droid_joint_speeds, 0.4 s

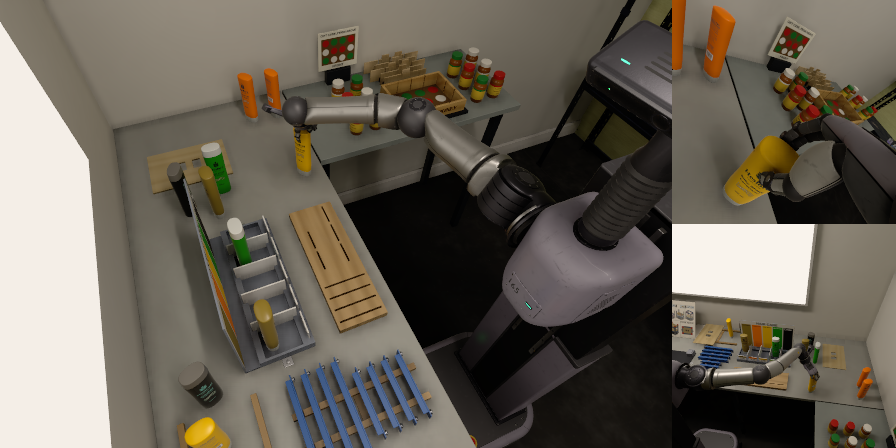R joints 110 84 59 55 -121 -87 122, 322 -710 143, 15 -20 -97, -80 -61 0, 28, tips 13 20 104, 19 60 105, 5 60 105, -8 34 53. Torso joints 810. Base. Camera 598 197 955, -24 -55 -80, -93 38 1

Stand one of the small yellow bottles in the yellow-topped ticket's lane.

[0.34, 0.18, 0.17, 0.39, -0.32, -0.30, -0.25, 0.84, 0.000, 0.000, 0.000, 0.001, -0.003, -0.001, 0.000, 0.000, 0.000, 0.000, 0.000, -0.007, 0.000, 0.000, 0.000, 0.000]
